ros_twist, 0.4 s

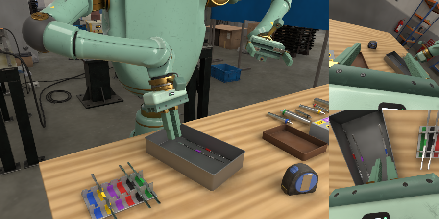R 488 -101 939, 30 12 -95, 38 -92 0, 13. L 383 268 1090, 88 -45 -14, -41 -88 24, 110. Camera 1068 -336 1289, -86 31 -41, 34 94 0

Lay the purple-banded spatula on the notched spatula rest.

right_twist: {linear: {x: -0.075, y: 0.163, z: -0.021}, angular: {x: 0.00, y: 0.01, z: 0.17}}
right_gripper: {position: 0.013}
left_twist: {linear: {x: 0.000, y: 0.000, z: 0.000}, angular: {x: 0.00, y: 0.00, z: 0.00}}
left_gripper: {position: 0.110}
